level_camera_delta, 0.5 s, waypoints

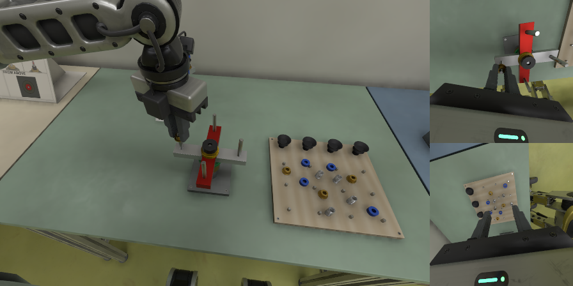R 332 192 176, 0 100 0, -12 0 -99, 47. L -71 290 260, 0 100 0, 87 0 -48, 15. Base. Camera 1244, 0 78 63, 100 0 0

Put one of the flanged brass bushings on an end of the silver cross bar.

R500500500500500500499 L500524500500500500486 B500500500
